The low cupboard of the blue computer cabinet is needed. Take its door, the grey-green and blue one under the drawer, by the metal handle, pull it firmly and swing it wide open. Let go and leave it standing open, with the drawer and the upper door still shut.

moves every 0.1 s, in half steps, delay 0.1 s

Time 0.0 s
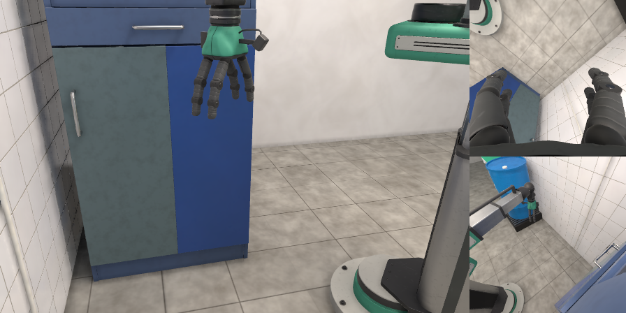C524 R494549433500600500448500415126t518426647i518574647m482574647r482426647e515487447

hold
R500502500
R500510500e500510500
R500520500e500520500
R500530500e500530500
R500538500e500538500
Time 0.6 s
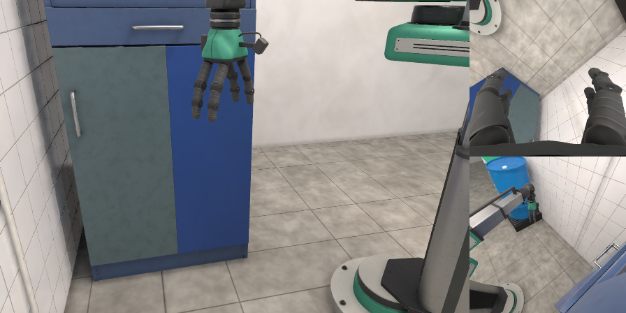C524 R494552433500600500448500415126t518426647i518574647m482574647r482426647e515491447

R500546500e500542500
R500554500e500544500
R500556500e500544500
R500556500e500542500
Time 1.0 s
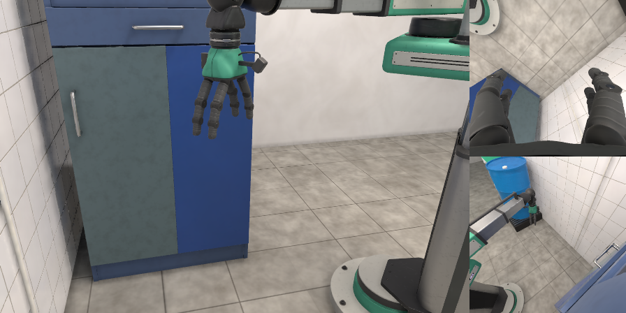C524 R494561433500600500448500415126t518426647i518574647m482574647r482426647e515501447

R500558500e500542500
R500556500e500542500
R500556498e500542500
R500556498e500542500
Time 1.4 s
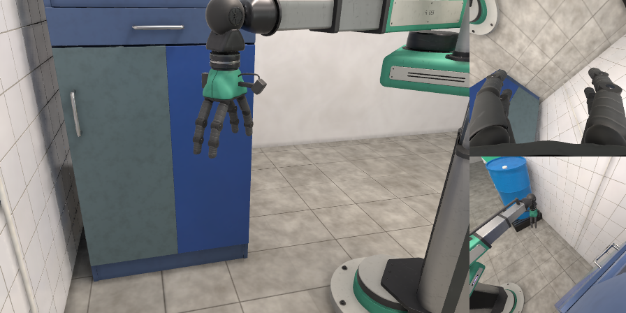C524 R494571433500600500448500415126t518426647i518574647m482574647r482426647e515511447

R500556500e500542500
R500556500e500542500
R500558500e500542500
R500558500e500544500
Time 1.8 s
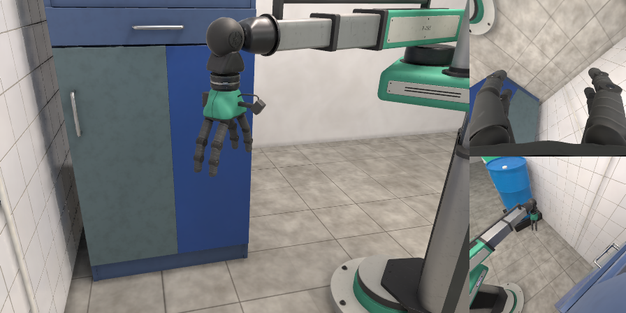C524 R494581433500600500448500415126t518426647i518574647m482574647r482426647e515521447

R500556500e500542500
R500558500e500542500
R500558500e500542500
R500556500e500542500
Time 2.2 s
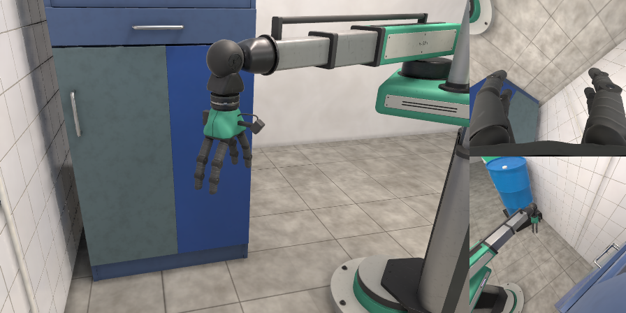C524 R494591433500600500448500415126t518426647i518574647m482574647r482426647e515531447

R500554500e500542500
R500556500e500542500
R500556500e500542500
R500552500e500542500
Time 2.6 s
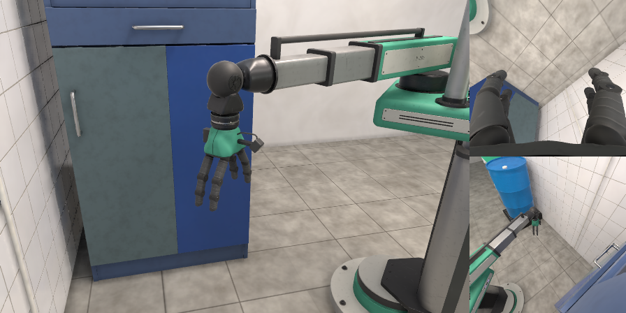C524 R494601433500600500448500415126t518426647i518574647m482574647r482426647e515541447

R500546500e500542500
R500534500e500534500
R500518500e500518500
hold
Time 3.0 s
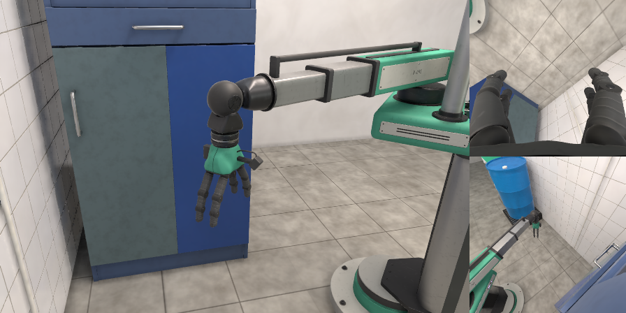C524 R494610433500600500448500415126t518426647i518574647m482574647r482426647e515548447

hold
R497498503t500501500i500499500m500499500r500501500
R482500514501502502500t500509500i500491500m500491500r500509500
R466500527505504505500t500512500i500488500m500488500r500512500
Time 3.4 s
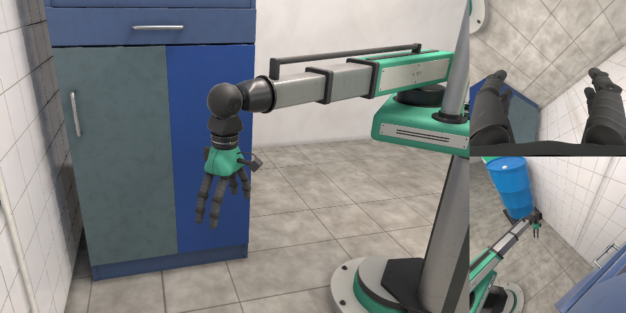C524 R494610434500600500448500415126t518427647i518573647m482573647r482427647e514548448

R450500541509506506500t500511500i500489500m500489500r500511500
R437498552510508509500t500508499i500490499m500490499r500510499
R428498558510508509500t500506500i500489500m500489500r500511500
R423496561510508511500t500505500i500489500m500489500r500511500
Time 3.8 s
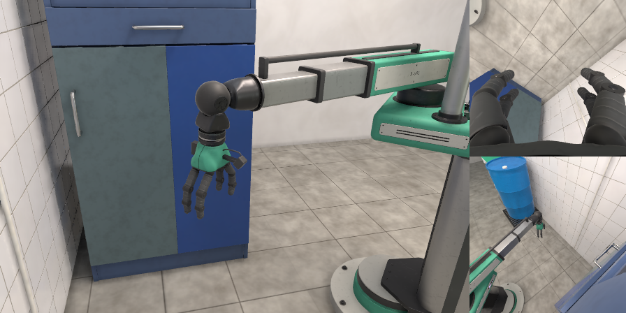C524 R482610443494600506444502417101t518441647i518558647m482558647r482442647e505548454

R420496562512510511500t500506500i500488500m500488500r500512500
R422494565512510511500t500507500i500489500m500489500r500511500
R422494563512508511500t500508500i500489500m500489500r500511500
R422492563512508511500t500508500i500488500m500488500r500512500
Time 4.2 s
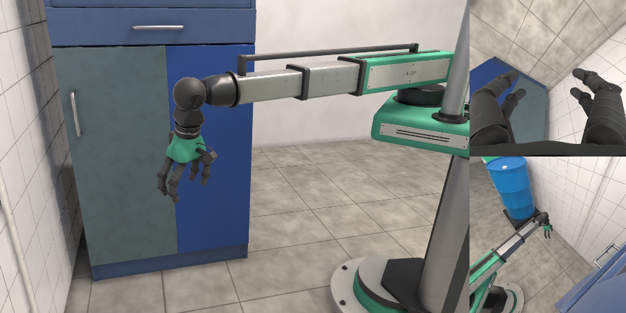C524 R464609458488598515438504422080t518448647i518545647m482545647r482455647e492548461

R422492563512510511500t500509500i500488500m500488500r500512500
R422492565512510511500t500509500i500490500m500490500r500510500
R422490565512508511500t500509500i500495500m500495500r500505500
R422490563512508511500t500512500i500496500m500496500r500504500
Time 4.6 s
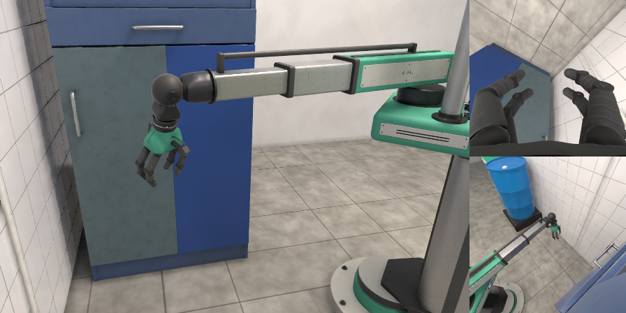C524 R446607473481595524432505427057t518459647i518532647m482532647r482468647e479548469

R424488563512508511500t500503500i500494499m500494499r500506499
R424488563512508511500t500511498i500480495m500480495r500520495
R424488565510508511500t500502500i500498500m500498500r500502500
R422488565510510511500t500513498i500488497m500488497r500512497
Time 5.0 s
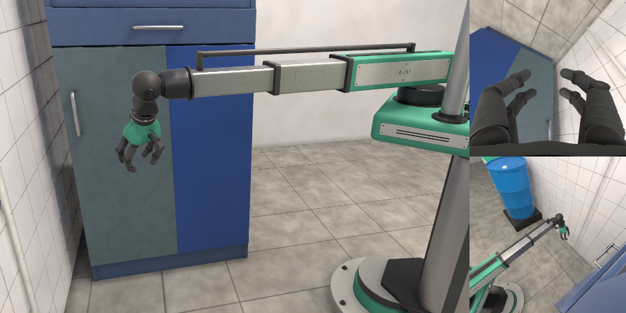C524 R429604487476591534427506432036t518469646i518521645m482521645r482479645e466548476

R422486563512510511500t500500501i500510502m500510502r500490502
R423484561512508511500
R424484563512508511500
R424484563512510511500
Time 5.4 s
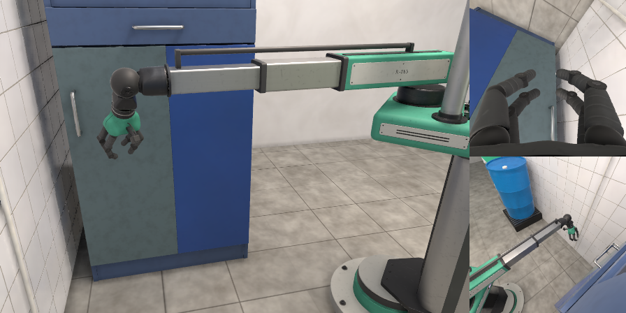C524 R412601502472586542422505437039t518472647i518526646m482526646r482474646e452548484

R424484563510510511500
R422482565510508511500
R424482563512508511500
R424482563512508511500
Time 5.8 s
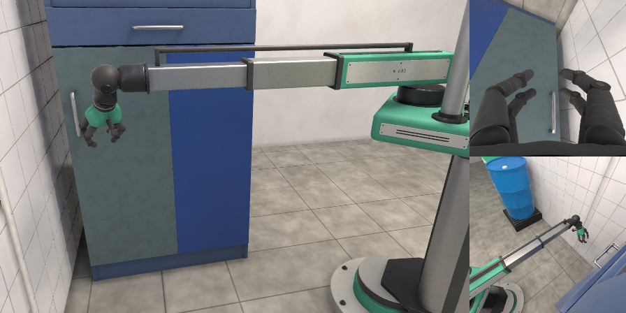C524 R395597517468580551418503444042t518471647i518529646m482529646r482471646e437548492

R424482563510508511500
R426482564510508511500
R435484560508506508500
R445488554507504506500
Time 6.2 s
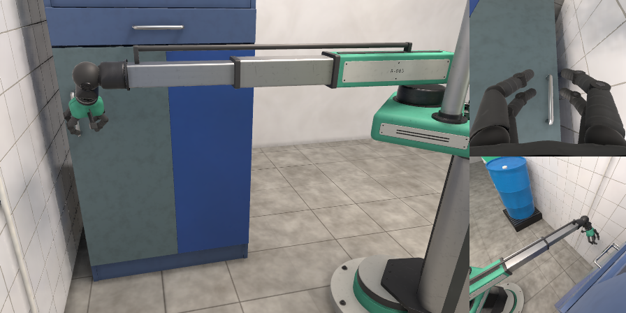C524 R378594531466573559414501449042t518471647i518529646m482529646r482471646e422548501

R460492545505504505500
R473494534
R487496517
hold
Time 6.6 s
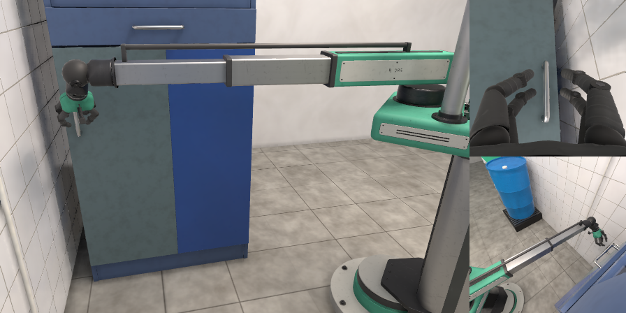C524 R370592540465571562413500451042t518471647i518529646m482529646r482471646e416548506

R500500500
hold
R498500501t500505500i500496500m500496500r500504500
R492500515
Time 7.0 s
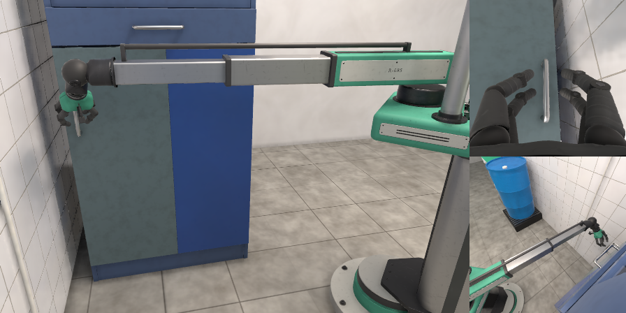C524 R370592541465571562413500451041t518472647i518528646m482528646r482472646e416548506

R484502531t500505500i500495500m500495500r500505500
R479502540498500500500t500505500i500495500m500495500r500505500
R477502542t500505500i500496500m500496500r500504500
R478502540i500496500m500496500r500504500
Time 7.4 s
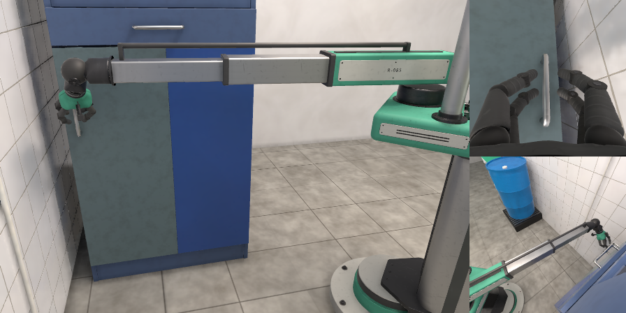C524 R366592548465571561413500451028t518479647i518523646m482523646r482477646e412548514

R481502534498500500500t500504499i500495499m500495499r500505499
R485502525t500513495i500482494m500482494r500518494
R490500516t500503500i500496500m500496500r500504500
R496500507t500504499i500494499m500494499r500506499
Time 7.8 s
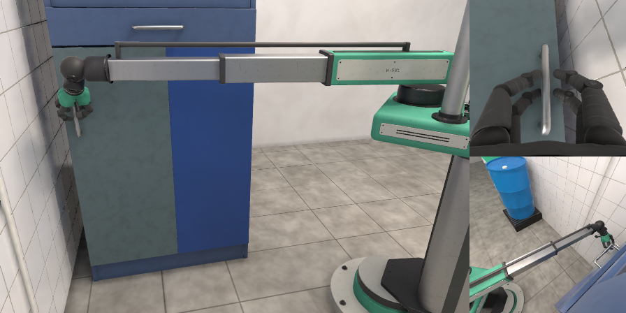C524 R363593554466572560413500451008t519487644i518511643m482511643r482489643e409548519

Rt500501500
Rt500504499i500496499m500496499r500504499
hold
hold
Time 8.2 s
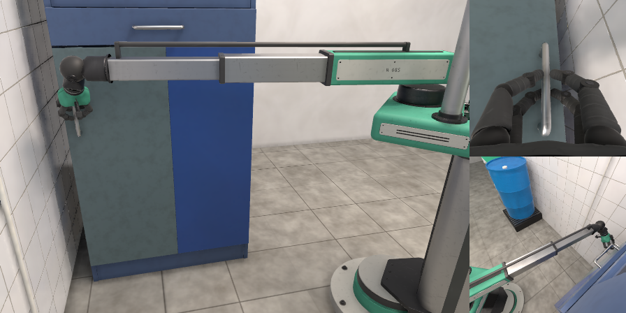C524 R363593555466572560413500451007t519487645i518510644m482510644r482490644e409548520

R498500501t500504500i500498500m500498500r500502500
hold
Rt500504499
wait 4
R501500490
R504500476
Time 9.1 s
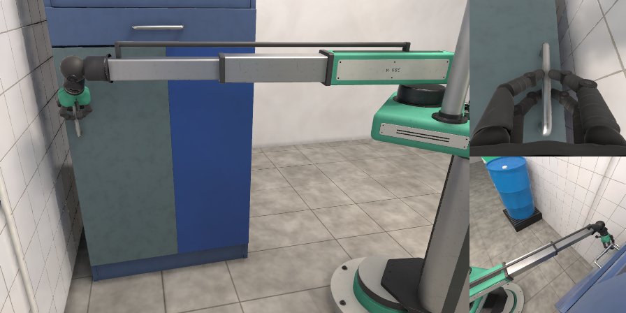C524 R363593554466572560413500451003t519489645i518508644m482508644r482492644e409548519

R511500464500498500500t500504499i500498499m500498499r500502499
R519500449r500503499
R526500430500496500500t500503499i500497499m500497499r500506497
R532500415500496500500t500503499i500496499m500496499r500508497
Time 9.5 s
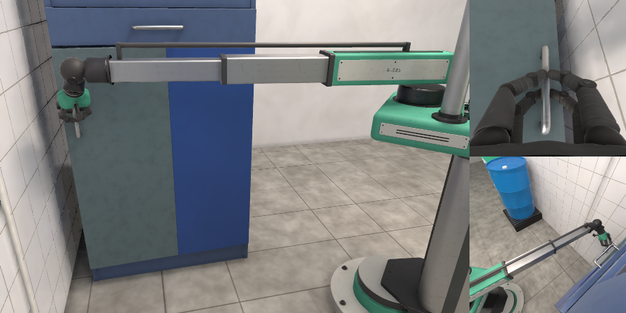C524 R366593544465572560414500449000t519493644i518507644m482506643r482489645e413548511

R540500409500496500500
R545500404500496500500t499501500i500499500m500500501r500505498
R549500403500496500500i500498500m500499500
R553500406500496500500i500498499r500505498
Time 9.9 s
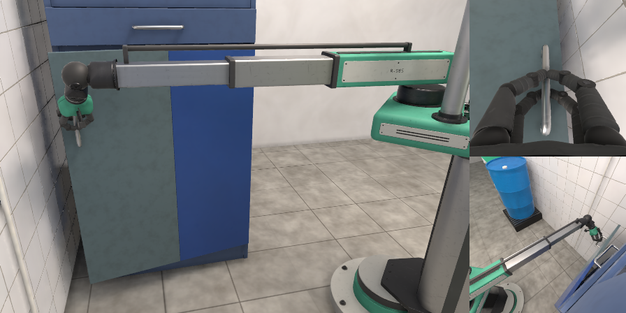C524 R376593524463572559415500447000t519492645i518506644m482506644r482491645e423548493

R556500409500496500500i500499500m500499500r500504499
R560500410500496500500
R563500413500496500500t500503499i500498499m500498499r500505498
R567500416t500504499i500496498m500497498r500506497
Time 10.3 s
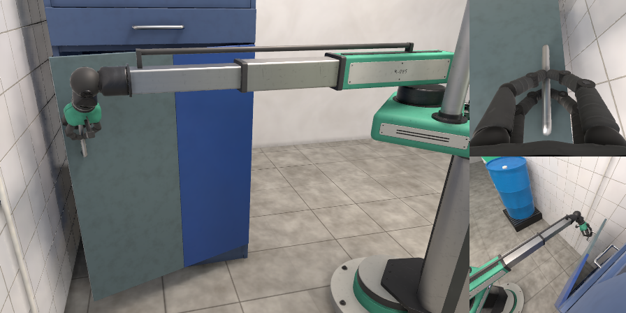C524 R389593504461572557417500444000t518492645i518506644m482506644r482492645e437548476

R568500418500496500500t500502499i500499499m500499499r500503498
R570500421t500502499i500498499m500498499r500504498
R573500424500498500500t500503499i500496499m500496499r500505498
R576500427500496500500t500504498i500495498m500495498r500506497
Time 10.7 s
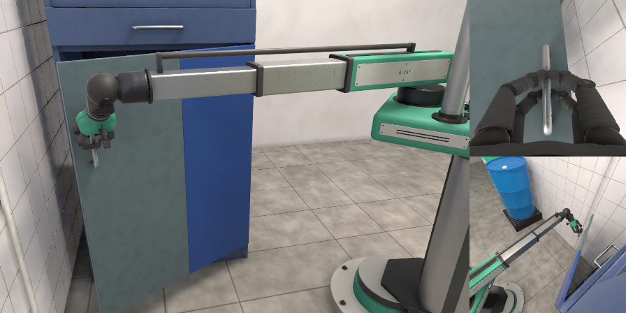C524 R405593486460572557418500442000t518492645i518506644m482506644r482493644e452548461

R580500429t500505498i500494497m500494497r500508496
R583500432500498500500t500506497i500493496m500493496
R584500437500498500500t500496502i500506503m500506503r500499502
R586500439500498498500r500500502
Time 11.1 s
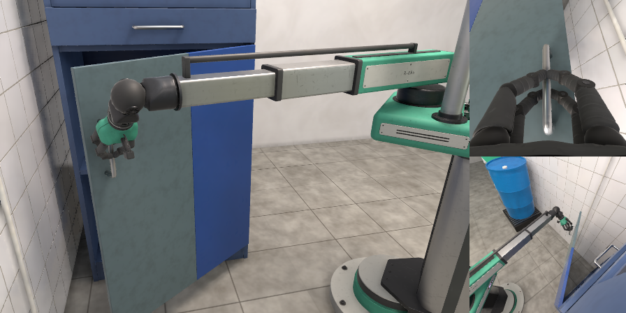C524 R423593471458572556420500440000t518493645i518506644m482506644r482493645e470548448

R588500444500498498500
R590500445500498500500t500499501i500501501m500501501r500499501
R594500447500498500500t500511495i500484493m500485493r500514493
R595500452500498500500t500521489i500470483m500470483r500529482
